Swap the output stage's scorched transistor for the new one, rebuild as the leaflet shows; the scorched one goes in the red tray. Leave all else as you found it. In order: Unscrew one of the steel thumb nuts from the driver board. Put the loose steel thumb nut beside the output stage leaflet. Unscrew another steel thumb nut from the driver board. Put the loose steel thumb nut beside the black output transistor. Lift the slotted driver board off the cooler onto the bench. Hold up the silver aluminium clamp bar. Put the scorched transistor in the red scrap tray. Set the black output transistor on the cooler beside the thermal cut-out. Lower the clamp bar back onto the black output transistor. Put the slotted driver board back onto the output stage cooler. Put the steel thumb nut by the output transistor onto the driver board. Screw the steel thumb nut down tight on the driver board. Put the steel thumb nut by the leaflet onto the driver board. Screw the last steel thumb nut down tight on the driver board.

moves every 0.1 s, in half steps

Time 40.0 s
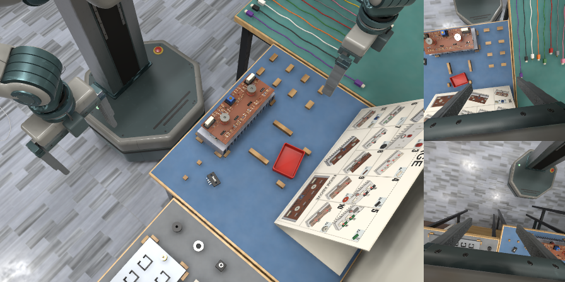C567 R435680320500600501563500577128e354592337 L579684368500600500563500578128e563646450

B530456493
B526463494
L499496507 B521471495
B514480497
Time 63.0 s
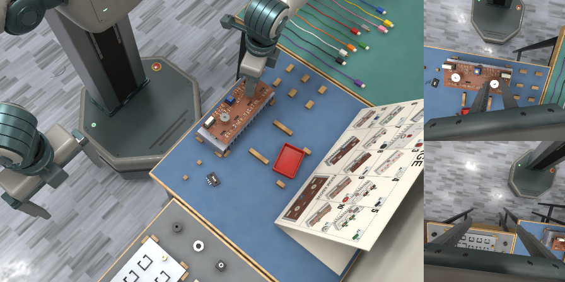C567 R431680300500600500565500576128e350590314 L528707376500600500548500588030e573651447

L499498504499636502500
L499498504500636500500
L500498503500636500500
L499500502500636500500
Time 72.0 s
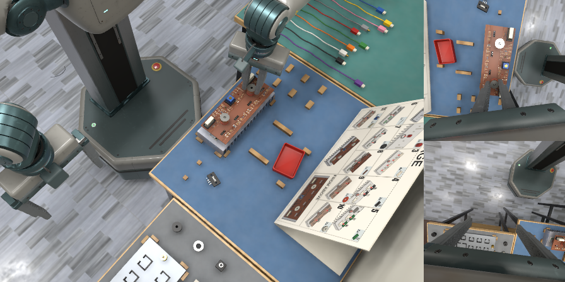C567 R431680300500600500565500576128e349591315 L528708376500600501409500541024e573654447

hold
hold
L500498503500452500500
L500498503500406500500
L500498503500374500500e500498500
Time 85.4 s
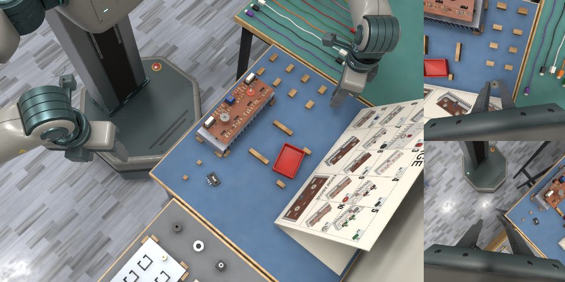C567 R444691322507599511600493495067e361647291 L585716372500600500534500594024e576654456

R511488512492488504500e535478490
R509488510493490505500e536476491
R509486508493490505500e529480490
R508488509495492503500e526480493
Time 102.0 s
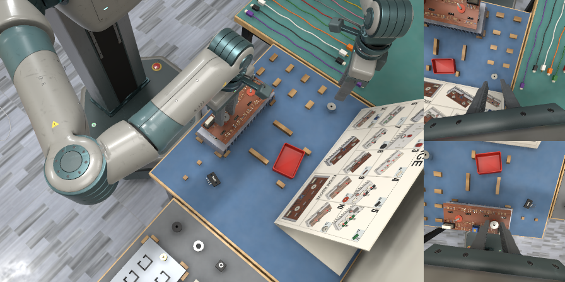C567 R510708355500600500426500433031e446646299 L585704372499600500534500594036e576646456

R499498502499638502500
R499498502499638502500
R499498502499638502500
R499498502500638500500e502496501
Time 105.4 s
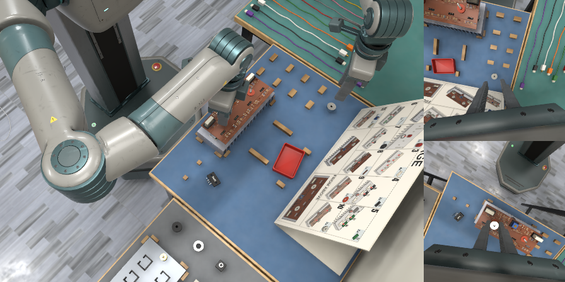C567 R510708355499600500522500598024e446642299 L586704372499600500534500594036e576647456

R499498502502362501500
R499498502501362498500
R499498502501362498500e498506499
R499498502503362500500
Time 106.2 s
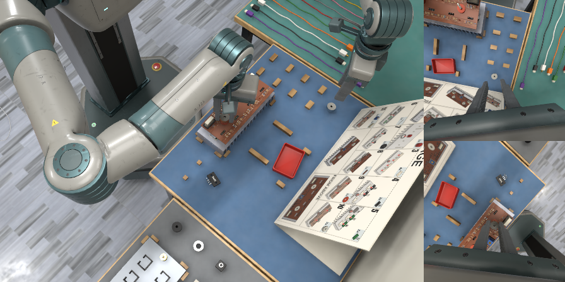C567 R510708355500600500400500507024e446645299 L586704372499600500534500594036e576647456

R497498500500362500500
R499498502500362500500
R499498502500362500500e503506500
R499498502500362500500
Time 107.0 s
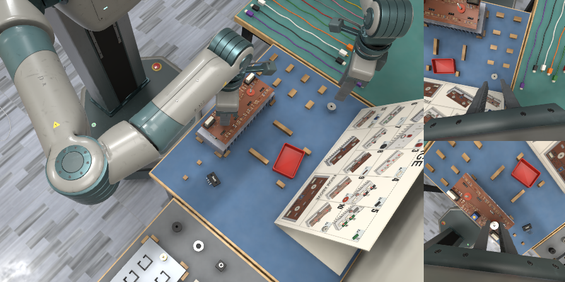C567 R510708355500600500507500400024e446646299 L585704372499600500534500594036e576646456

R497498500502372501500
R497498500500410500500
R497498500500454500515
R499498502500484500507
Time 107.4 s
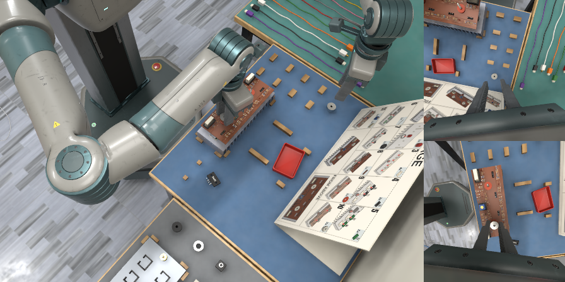C567 R510708355500600500555500416024e447646299 L586704372499600500534500594036e576647456

hold
hold
hold
hold
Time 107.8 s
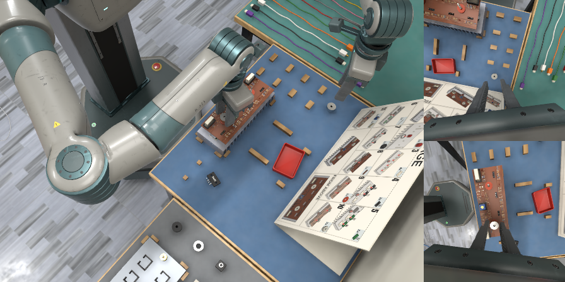C567 R510708355500600500555500417031e447646299 L586704372499600500534500594036e576646456

R497498500500508500500
R497496500500548500500
R497494500500592500500
R497494500500624500500e498494499 Le499502494
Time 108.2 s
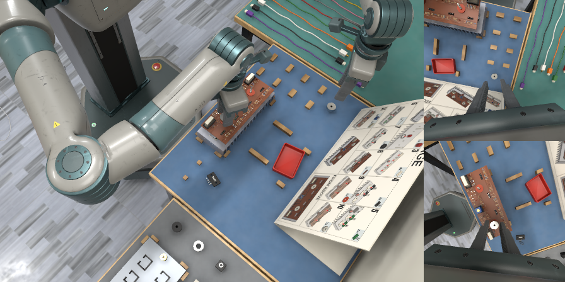C567 R510708355499600500523500403031e447646299 L586704372499600500534500594036e576646456

R499496502500634500500
R499498502500638500500
R499498502500638500500
R499498502500638500500e502498501
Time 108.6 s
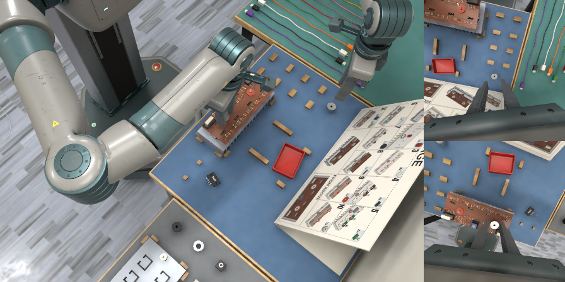C567 R510707355499600500442500419031e446646299 L586704372499600500534500594036e576646456

R497498500500638500500
R497498500500638500500
R497500500500638500500e502496501
R499500502499638502500
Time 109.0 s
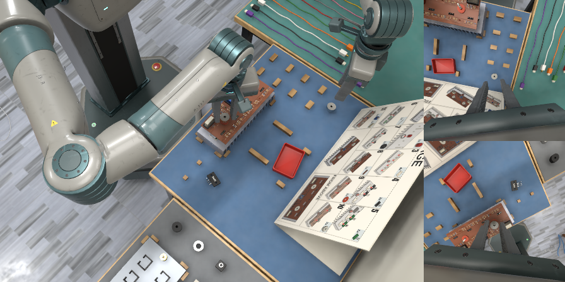C567 R510707355500600501400500491031e446645299 L586704372499600500534500594036e576646456

R499498502499638502500
R499500502499638502500e500492500
R497498500500638500500
R497498500500638500500
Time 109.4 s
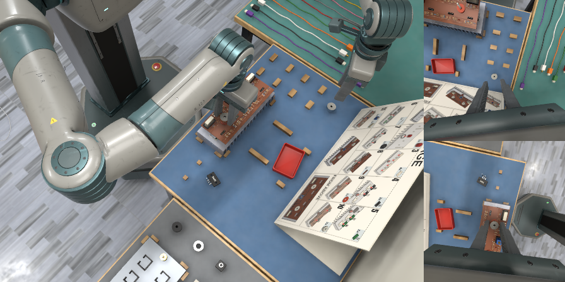C567 R510708355500600500428499569031e446643299 L586704372499600500534500594036e576647456

R499496502500638500500
R499498502499638502500
R499498502499638502500
R497498500500638500500e503494503
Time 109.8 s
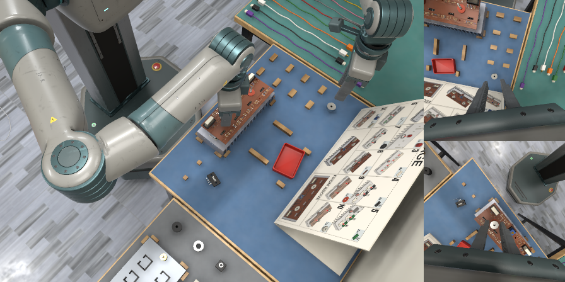C567 R510707355499600500505500600031e446642299 L586704372499600500534500594036e576647456

R497498500500638500500
R497498500500638500500
R497500500500638500500e503496503
R499500502500638500500
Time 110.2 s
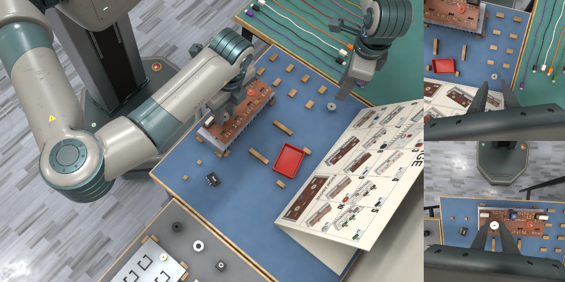C567 R510708355499600500579500561031e446641299 L585704372499600500534500594036e576646456

R499500502500638500500
R499500502500636500500e503496503
R499502502500628500500
R499500502500590500500
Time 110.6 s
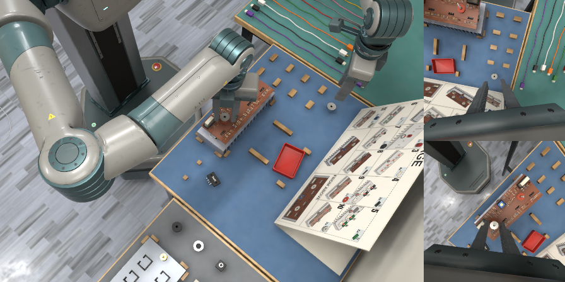C567 R510708355500600500600500493031e446640299 L586704372499600500534500594036e576646456

R497500500500548500469
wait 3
L497498500
hold
hold
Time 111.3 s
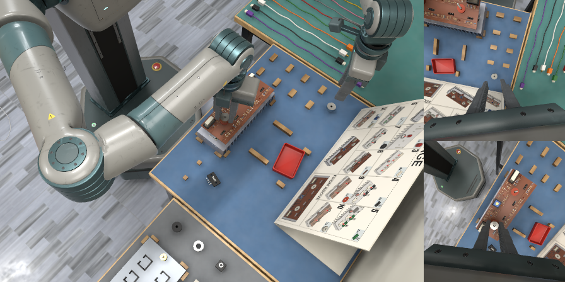C567 R510708355500600500596501472023e446640299 L586704372499600500534500594036e576646456

R497500500500452500500
R497498500500404500500
R497498500500372500500e500502500
R497500500500364500500
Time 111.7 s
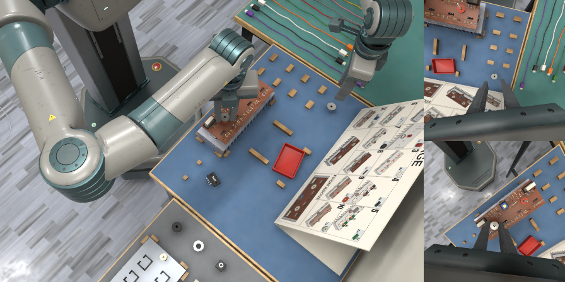C567 R510708355499600500598501518023e446641299 L586704372499600500534500594036e576646456

R497498500500362500500
R497498500501362498500
R497498500501362498500
R499500502501362498500e498506499
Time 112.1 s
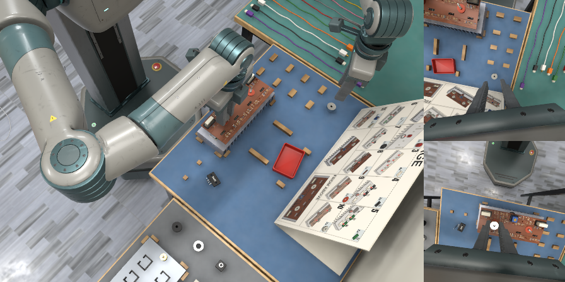C567 R510708355499600500551500586023e446642299 L586704372499600500534500594036e576647456

R499498502501362498500
R499498502500362500500
R499498502500362500500
R499500502500362500500
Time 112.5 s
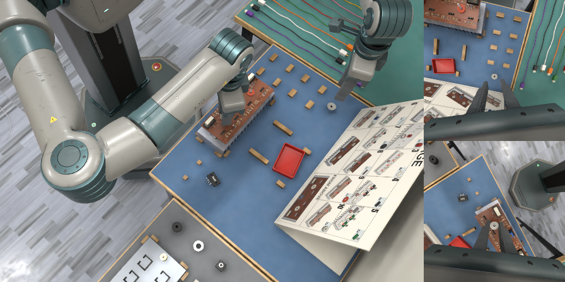C567 R510708355500600500469500595023e446643299 L585704372499600500534500594036e576647456

R499498502501362498500e498506499
R499498502503362500500
R499500502502362501500
R499500502500362500500
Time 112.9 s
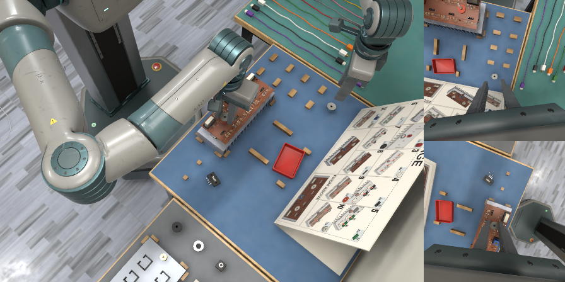C567 R510708355500600500412500548023e446644299 L585704372499600500534500594036e576647456

R499498502500362500500
R499498502500362500500e503508500
R499500502500362500500
R499500502500360500500
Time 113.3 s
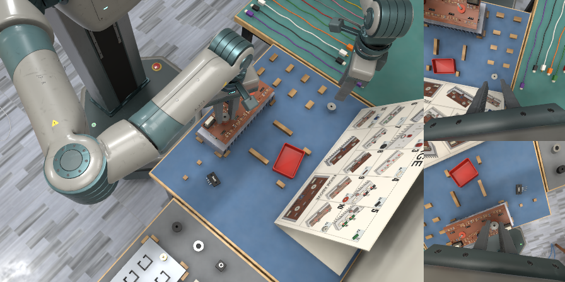C567 R510708355500600500411500455023e446645299 L585704372499600500534500594036e576646456

R497500500500360500500
R497498500500362500500
R497498500500362500500e503502500
R497498500500362500500
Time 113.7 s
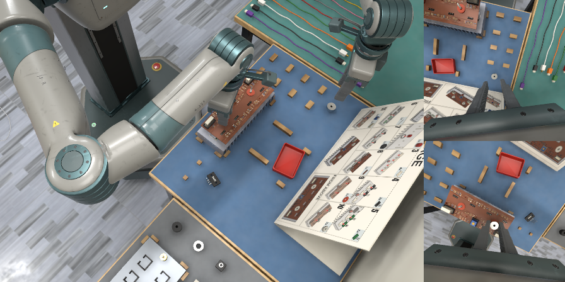C567 R510708355500600500476500403023e446646299 L586704372499600500534500594036e576646456

R497498500500364500500
R497498500500372500500
R497500500500410500500
R497500500500452500515
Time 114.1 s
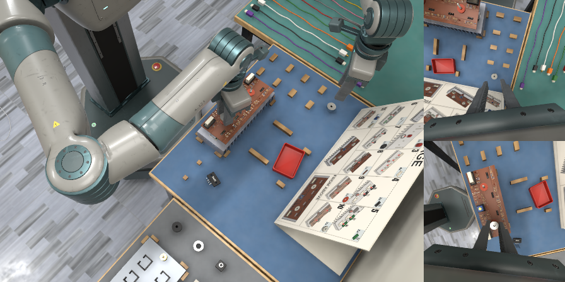C567 R510708355500600500549500413023e446646299 L586704372499600500534500594036e576646456

R497500500502484501507
hold
hold
R499496502500508500500
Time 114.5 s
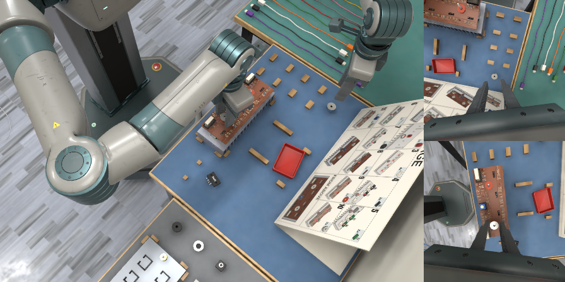C567 R510708355499600500556501417030e446647299 L585704372499600500534500594036e576646456

R499494502498548499500
R499492502498594499500e500490500 Le499502494
R497494500500624500500e502492501
R497496500500636500500
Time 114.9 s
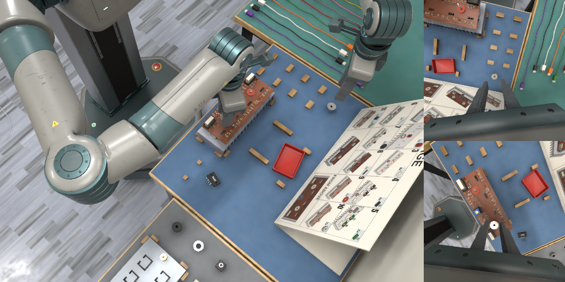C567 R510707355500600500513500401030e446645299 L585704372499600500534500594036e576646456

R499498502500638500500
R499500502500638500500e502496501 Le499502492
R499498502500638500500
R499498502500638500500
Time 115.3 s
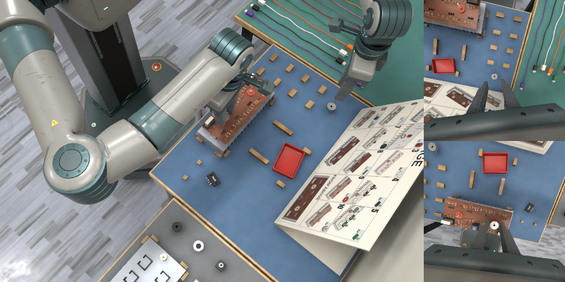C567 R510707355500600500433500425030e446644299 L585704372499600500534500594036e576646456

R497498500499638502500
R497498500499638502500e500492500
R497498500499638502500
R499498502500638500500
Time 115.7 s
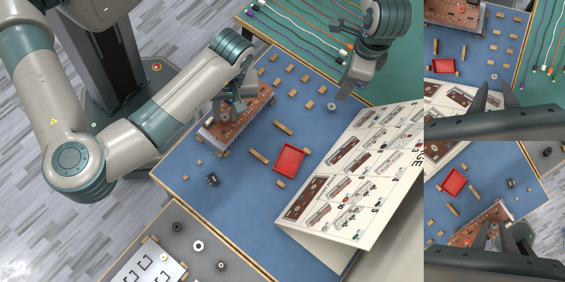C567 R510707355499600500400499502030e446643299 L585704372499600500534500594036e576646456

R499498502500638500500
R499498502500638500500
R497498500500638500500
R499498502500638500500e502492501
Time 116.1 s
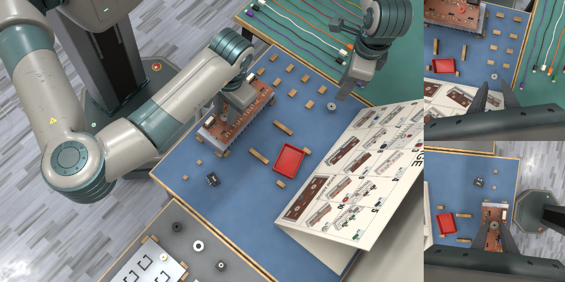C567 R510707355500600500436499577030e446643299 L585704372499600500534500594036e576646456

R497498500499638502500
R499498502499638502500
R497500500500638500500
R499498502500638500500e502496501
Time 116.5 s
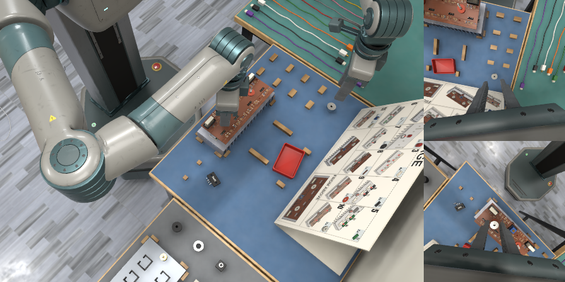C567 R510707355500600500516500599030e446641299 L585704372499600500534500594036e576646456

R497498500500638500500
R499498502500638500500
R499500502500638500500e502494501
R499500502500638500500
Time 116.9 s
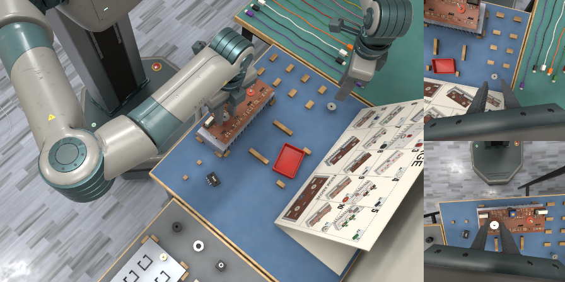C567 R510707355500600500585500552030e446640299 L585704372499600500534500594036e576646456

R497500500500636500500
R496502502500628500500
R497502500500590500500e502498501
R499500502500548500470
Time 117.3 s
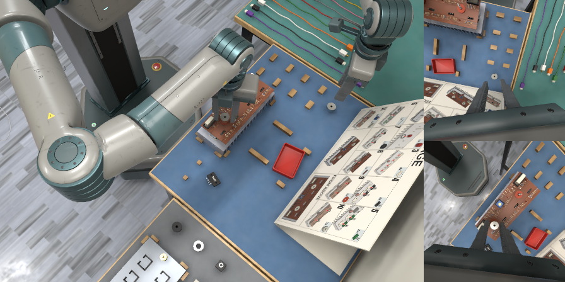C567 R510708355499600500598501479030e446639299 L585704372499600500534500594036e576646456

hold
hold
hold
hold
hold
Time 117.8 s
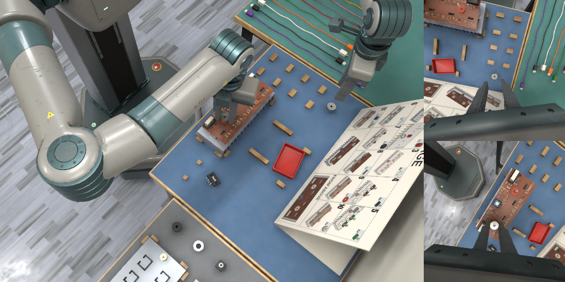C567 R510708355499600500596501472023e446639299 L585704372499600500534500594036e576646456

R499498502500452500500
R499498502500404500500
R499498502500372500500
R499498502501364498500e500508500
